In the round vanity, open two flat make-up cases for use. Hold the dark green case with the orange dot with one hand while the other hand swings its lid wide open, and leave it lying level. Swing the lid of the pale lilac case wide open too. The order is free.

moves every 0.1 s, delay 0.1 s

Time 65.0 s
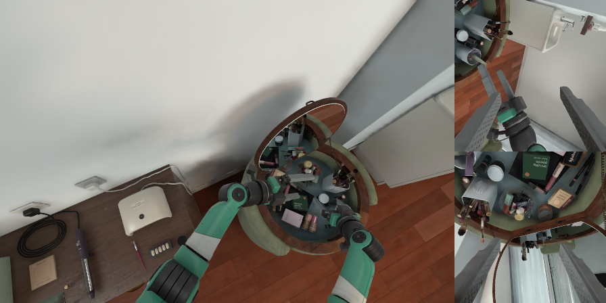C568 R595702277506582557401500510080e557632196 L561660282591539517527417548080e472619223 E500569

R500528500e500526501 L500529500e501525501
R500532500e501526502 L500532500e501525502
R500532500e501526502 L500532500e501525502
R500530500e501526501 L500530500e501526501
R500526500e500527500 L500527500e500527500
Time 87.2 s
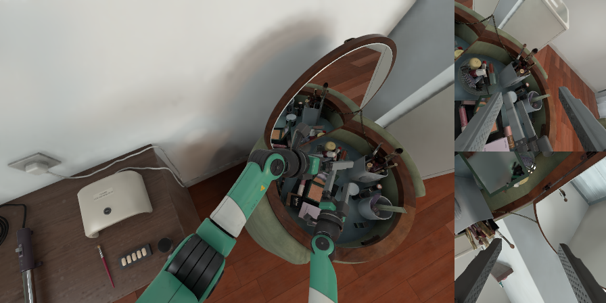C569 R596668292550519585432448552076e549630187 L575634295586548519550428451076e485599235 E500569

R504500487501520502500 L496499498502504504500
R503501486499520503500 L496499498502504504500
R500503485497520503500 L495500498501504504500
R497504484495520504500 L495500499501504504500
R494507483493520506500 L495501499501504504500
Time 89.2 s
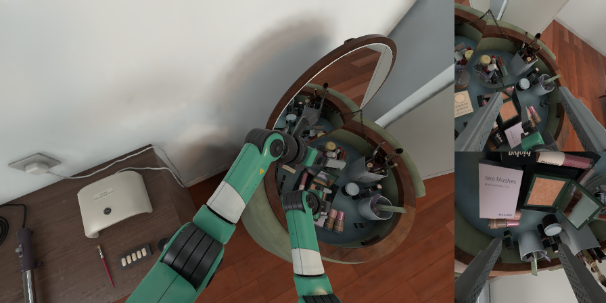C569 R587683271564577504525474593076e548626209 L568630297580559511551443435076e484593240 E500569

R504522488492511514500 L501489508505500500500
R501523485490510513500 L503488508505500499500
R497523482490509513500 L503487509505500499500
R495520483490507512500 L503486510505499499500
R495515486492506510500 L504485510506499499500
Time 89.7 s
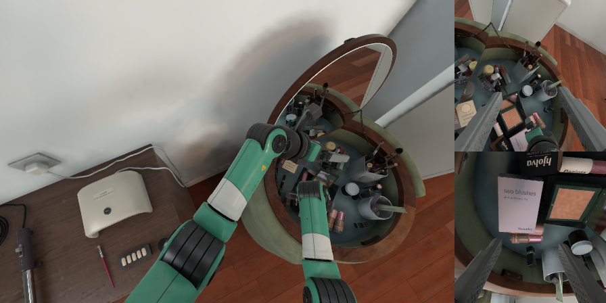C569 R587692266549586487539491591076e551624215 L569626300580558514550447432076e485592241 E500569

R497509490494504506500 L503488508505499499500
hold
L501497502
hold
hold
hold
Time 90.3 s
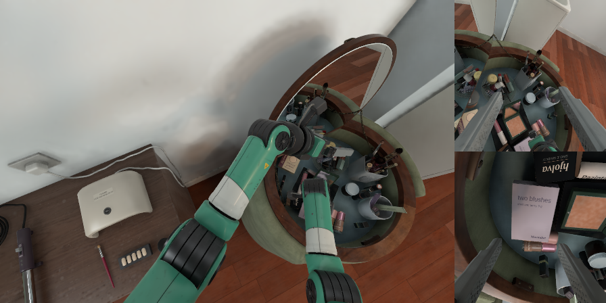C569 R586695262542588479544500590076e552622219 L570622302581556518551450430076e486591242 E500569

R502504500500500500497
R504508499
R507515497
R510520496
R511524495
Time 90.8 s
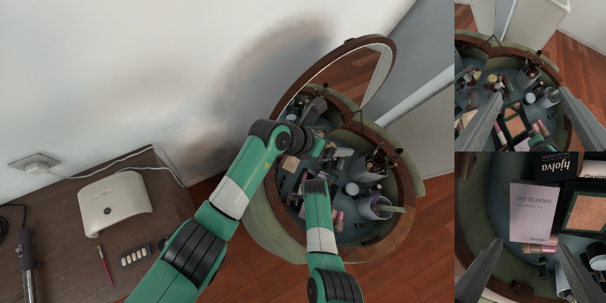C569 R588699262542588479544500590073e553622220 L570622302581556518551450430076e486591242 E500569

R512525495
R511524495
R510522494
R508517496501500501500
R505512497
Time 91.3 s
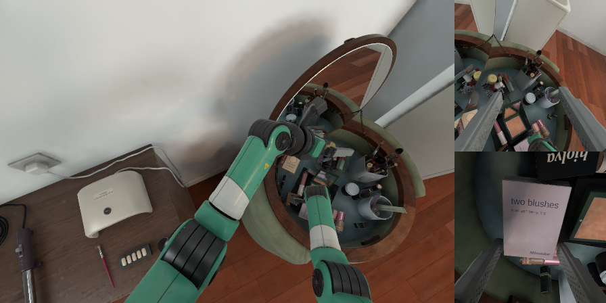C569 R592708259542588479544500590073e556619224 L570622302581556518551450430076e486591242 E500569

R503506499
hold
hold
hold
R500500500500500500481
hold
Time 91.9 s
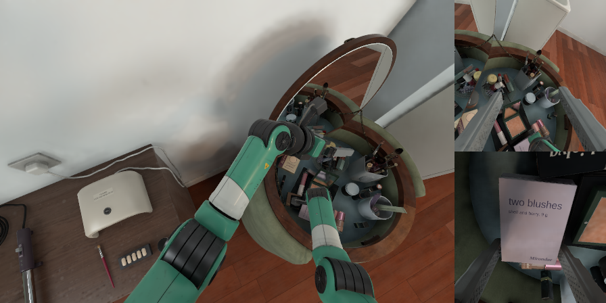C569 R593710259542589480544500590073e557619224 L570622302581556518551450430076e486591242 E500569

hold
hold
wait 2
R500497500 L500499501500499499500
R500492501500500499500 L501499502
R500484501501500499500 L501498502500498499500
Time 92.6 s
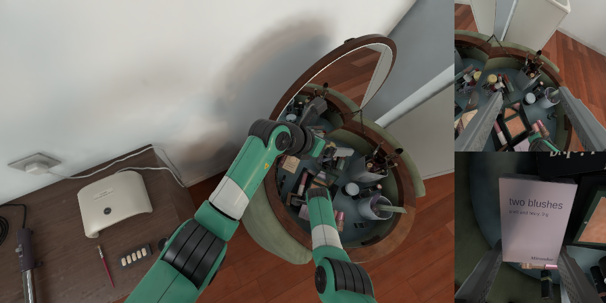C569 R593709259542589480544500590063e557619224 L570622302581556518551450430076e486591241 E500569

R500477502502501498500 L502498502
R502475503505502495500 L502499502499498499500
R504477504509504492500 L502501501498498499500
R507481506514506489500 L501504499497498499500
R509484507517507488500 L501508497495498500500
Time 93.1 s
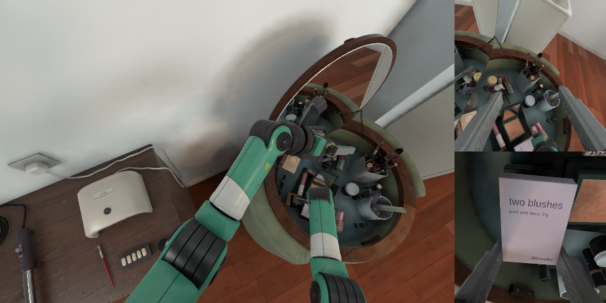C569 R595701260547587485546491588063e556624216 L572622303581555520552448432076e488591241 E500569

R511485507519507487500 L500512494494498501500
R510484508520506487500 L500514493493498501500
R509482508521506487500 L499515492493498502500
R508479507521506488500 L499516492493498502500
R507477506522506489500 L499515492494498502500
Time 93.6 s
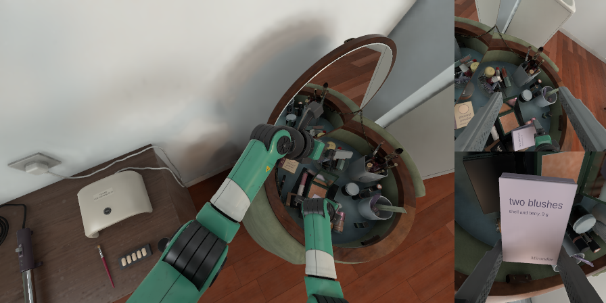C569 R598693264562578504550457575063e551628204 L570627300580558517555443439076e486591241 E500569

R506474506522505490500 L500514493495498502500
R505472505523505491500 L500513493496498502500
R504470504523504491500 L501511495496498501500
R503468504524504492500 L502509496
R502467502524503492500 L503506498498498500500
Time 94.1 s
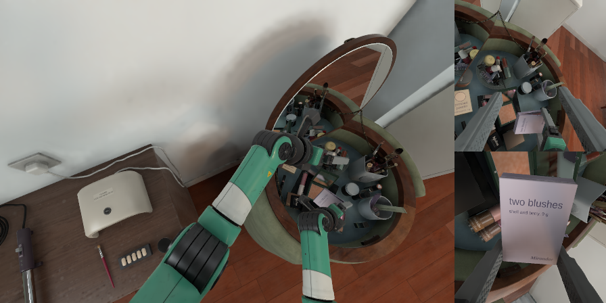C569 R600683265572567521547432556063e549629195 L571632298578561515557440444076e487592240 E500569

R501464502524503493500 L504504499499498500500
R500464501524502494500 L504503501499498500500
R497466502524501495500 L503502501499498500500
R495470502525500495500 L503502502499497499500
R491476504525498495500 L502503501499497499500
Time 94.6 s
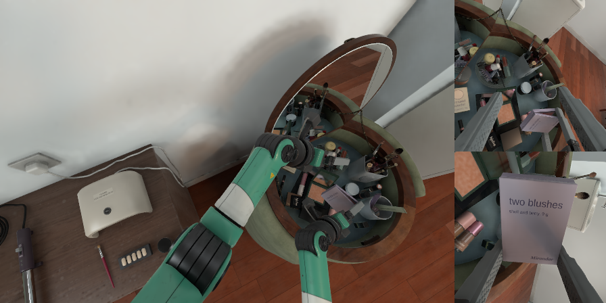C569 R599668266578548540541412524063e548630182 L572633298578561516559439447076e488591240 E500569

R487481506524496496500 L501505500498497498500
R483485508524493497500 L499507499496497498500
R479487509523491499500 L497509497494497498500
R475489508523489501500 L494513494491497499500
R472491508522487503500 L492517490489498499500
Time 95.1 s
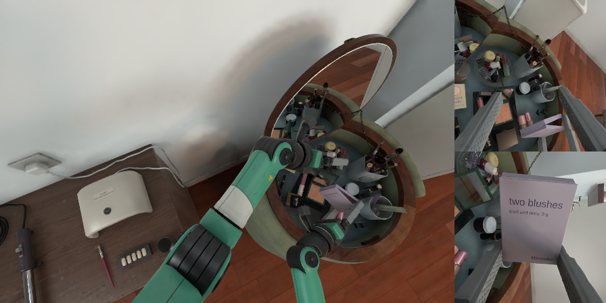C569 R593661269575528560537407497063e549629174 L572636297578560516559435453076e487593239 E500569

R469493508520486505500 L489522485486498500500
R466495507518484506500 L486525481484498500500
R462497505516483508500 L484527477483499500500
R460500503515482509500 L483527475482500500500
R460503500513482510500 L482527473482501501500
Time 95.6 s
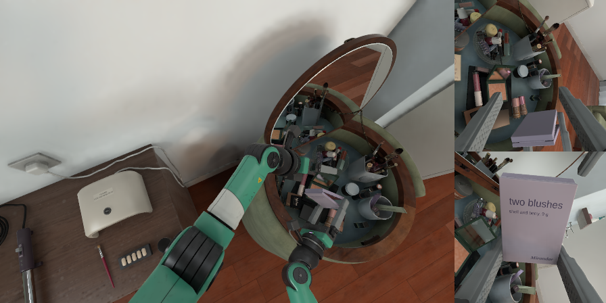C569 R580659272560517578546413483063e551628168 L567645291578562506560427468076e484596239 E500569

R461505499510482510500 L483524473482501501500
R468505498507485509500 L485520476485501501500
R476505498504489507500 L489515481488500500500
R487503499 L493509488
R494501499501497502500 L497504494496500500500
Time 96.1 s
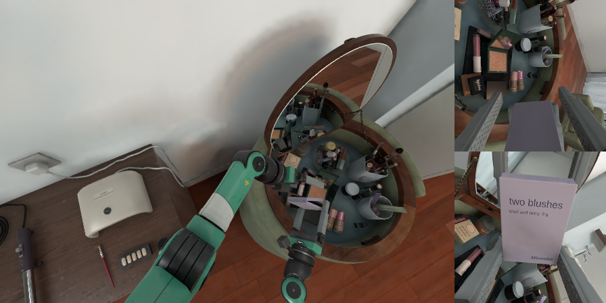C569 R567661271540513591560421485063e555626162 L561654281578562492561422484076e481600238 E500569

hold
hold
hold
L501502497
L503504492
L506508486
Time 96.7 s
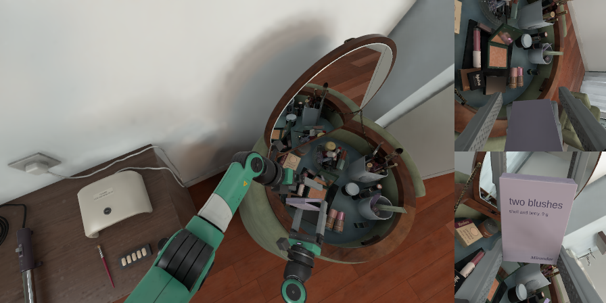C569 R566661271538512592561422485063e555626162 L560655280578562490561422486076e480601237 E500569

L508510481
L507509483500500499500
L505507487
L503504493
hold
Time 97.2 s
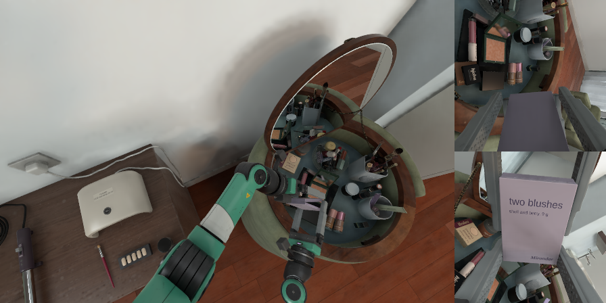C569 R566661271538512592561422485063e555626162 L563658274578562490560421486076e480605232 E500569

hold
hold
L500500500500500500479
hold
hold
hold
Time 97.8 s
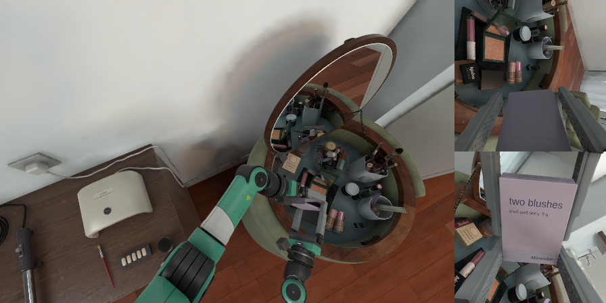C569 R566661271538512592561422485063e555626162 L563658273578561490560421486068e480606232 E500569

hold
hold
hold
L499500500500500500490
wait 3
L500500500
hold
hold
R501500500500500501510
R500500500500500501505
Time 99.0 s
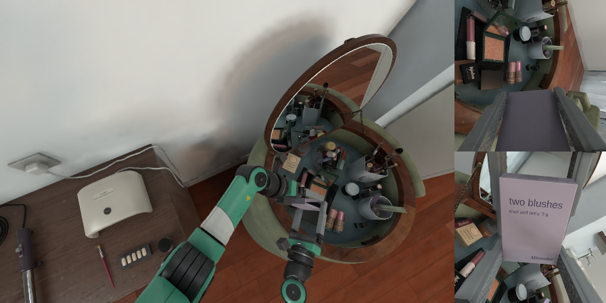C569 R566661271538512592561422485063e555626162 L563658273578561490560421486063e480606232 E500569

hold
hold
hold
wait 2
R499500497
R498499494
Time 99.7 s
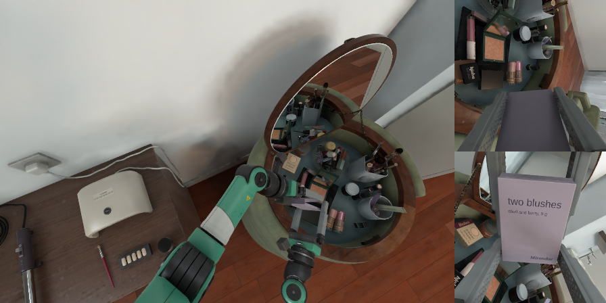C569 R566661271538513592561423485068e555626161 L563658273578561490560421486063e480606232 E500569

R498500490
R498500489
R499500491
hold
hold
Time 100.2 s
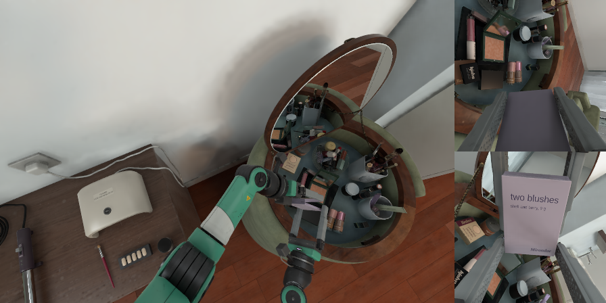C569 R565661267538513592561422485068e557625160 L563658273578561490560421486063e480606232 E500569

hold
R500500500500500499497
R500500500500500499496
hold
R500500500500500500497
hold
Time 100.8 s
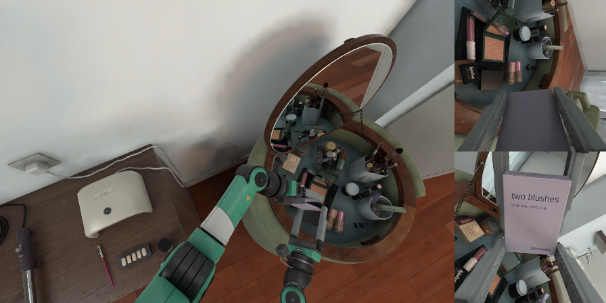C569 R565661267538513592561422485063e558625159 L563658273578561490560421486063e480606232 E500569

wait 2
R498499496
R496499491
R492498483500501501500
R489496477
R486494473
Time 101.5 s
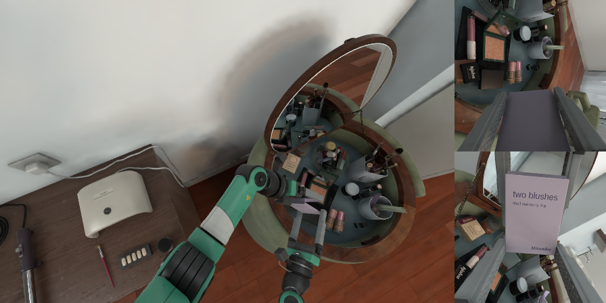C569 R563661264539513591561422485064e560624159 L563658273578562490560421486063e480606232 E500569

R484492473500501500500
R481489475
R479487478499501500500
R476485481
R475484484
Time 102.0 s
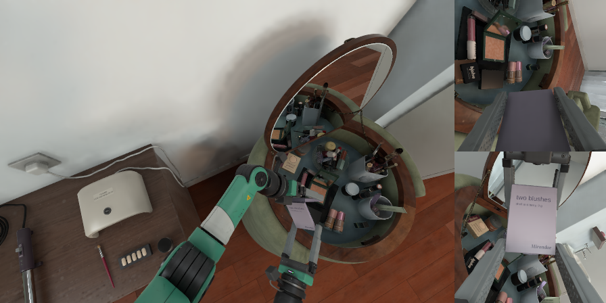C569 R558657253540513591561422484064e578623168 L565659273578562490560422486063e482606231 E500569

R473482488499501501500
R473481492
R473480497
R474481501500501500500
R479483503
